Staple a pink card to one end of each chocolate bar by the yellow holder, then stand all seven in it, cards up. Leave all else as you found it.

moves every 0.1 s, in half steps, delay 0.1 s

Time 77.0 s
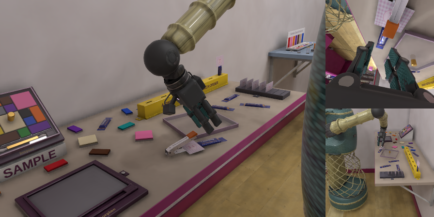C520 R528579430551583524458500591038e582470479

R507520502494500513500
hold
hold
hold
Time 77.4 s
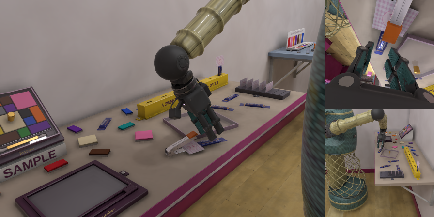C520 R529584431545587521458500591038e587473483

R496510499
R493522498
R490526497
R490522497e484516497
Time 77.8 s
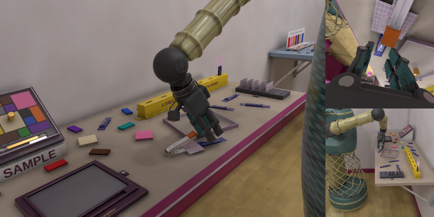C520 R529586431545587521458500591038e585474483

R496512499e491512499
R498504501503500501486e498506501
Re497502499
hold
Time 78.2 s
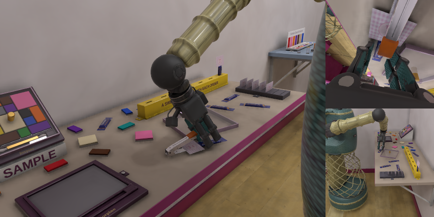C520 R527589431545587521458500591035e583477483

hold
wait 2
R503498501
R517490507
R532482514
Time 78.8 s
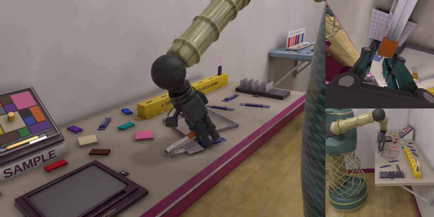C520 R527589431544587522458499591026e583477483

R548478522e551480519
R553474524e561480523
R540456524499500503500
R525438530500504506500
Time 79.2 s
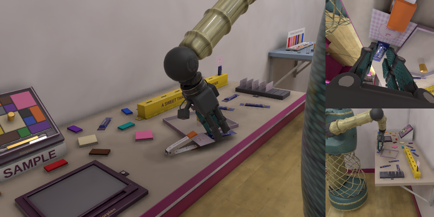C520 R536585435544587521458499591026e593472486

R516438558504512518500e597458517
R515450592505520532500e635472530
R516460615505524540500e655484532
R516464621506526542500e656492525
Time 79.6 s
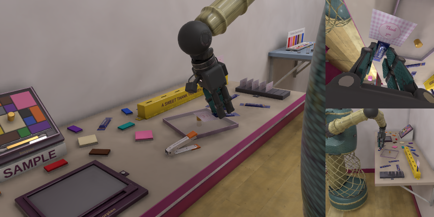C520 R541573447533592520466492594026e615464490

R513470618507526544500e654506519
R514474622509526545500e651518514
R517478623509528545500e644528508
R516482621509526544500e632534503
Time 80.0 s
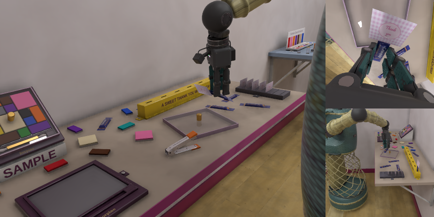C520 R544566474505598521489480597026e649465494

R510486604507522538500e606536500
R508490584507518532500e582532497
R507494563504514524500
R506494553505512520500
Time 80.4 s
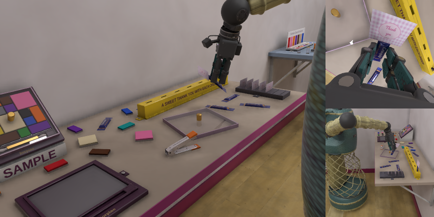C520 R547563496482595526512476596026e672472494

R506494572505516528500e558534497
R511494600507522538500e576550495
R518494621507526544500e582558491
R518496627509526545500e575566491
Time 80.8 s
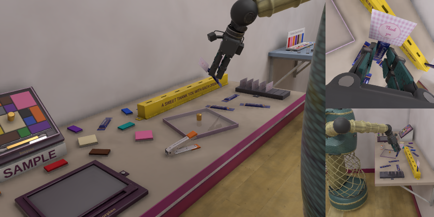C520 R548561512466588532529477593026e685479493

R514498626509528545500e563570493
R516502626508528548500e553576494
R518506627508528548500e543578496
R518510619509526544500e534582499
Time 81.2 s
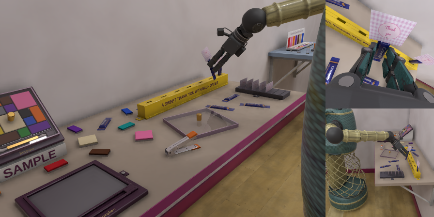C520 R552561540447572545554487583026e699493491

R513508593507520533500
R506506561506514523500
R502502529505508513500
hold
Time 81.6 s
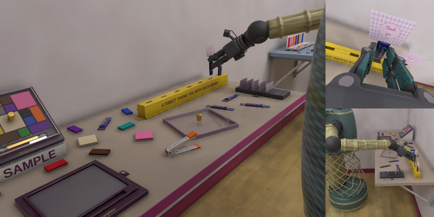C520 R555562560439555556567499574026e703506491

hold
hold
hold
hold
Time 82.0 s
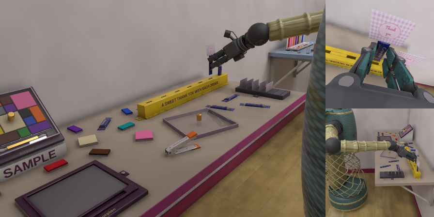C520 R555563561438553558568500573026e704508491

R497500499
hold
R497498499
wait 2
R498518501499500498500
R496536501
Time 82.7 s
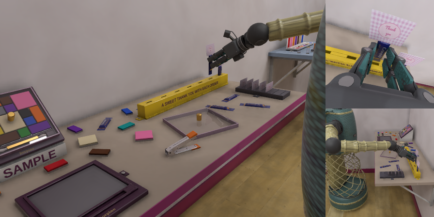C520 R554562561438553558568500573026e703508491

R496542501499500498500
R497536503
R498532501
R499532498
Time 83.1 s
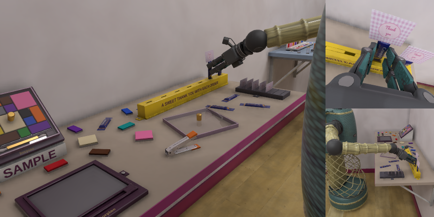C520 R554571562439554557568500573026e701512493

R499534498
R500530500
R500520500
R499518503499502498512
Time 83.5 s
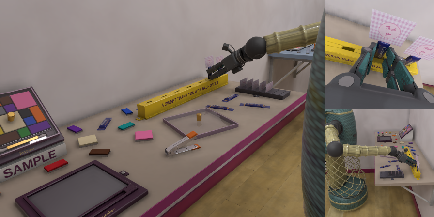C520 R554576561438554557568500573026e701515493

hold
R497512503501500497500
hold
hold
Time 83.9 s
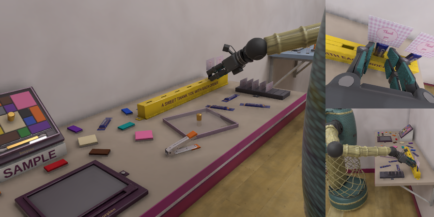C520 R554577561439554557568499573037e701515493

hold
R498506501
R511494490
R525476474
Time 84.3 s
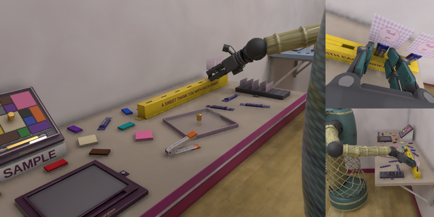C520 R554577561439554558568499573037e701515493

R524444466498502501500
R509420465494506500503
R480406473489512498503
R454402476482518496500
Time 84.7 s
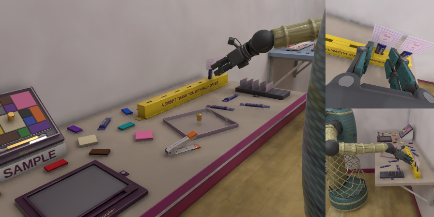C520 R558567555440555558570501572039e707510490

R425424467473528495500e408440534
R403454457466536493500e375448543
R391480455463540491500e354456544
R397492459465538491500e355462535
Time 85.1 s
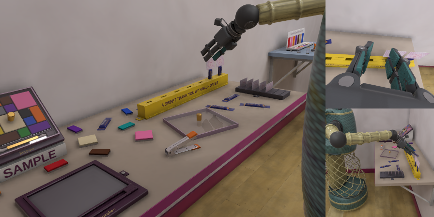C520 R544552548454568557582510556041e690498496

R418502465472530493500e379474523
R438504473480522496500e412486513
R448506478482520498500e423494510
R445510476480520496500e422498508
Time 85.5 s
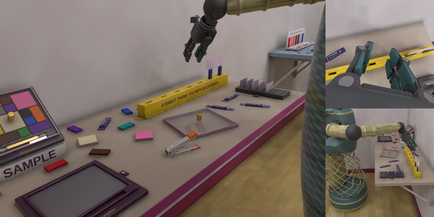C520 R527551541470581550593515532041e664492501

R426518468475526494500e394500507
R406526460468534494500e366508504
R394538456466538493500e356524499
R396550455464538493500e356536492
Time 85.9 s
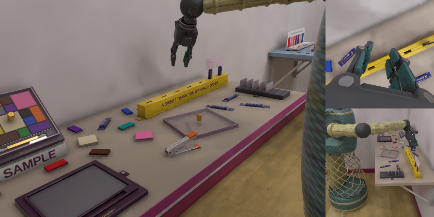C520 R511555534482591538598515510041e642492503

R403562457466538493500e364542485
R406570460468536494500e373552480
R413578462471532495500e387564478
R423582467473528495500e398566474
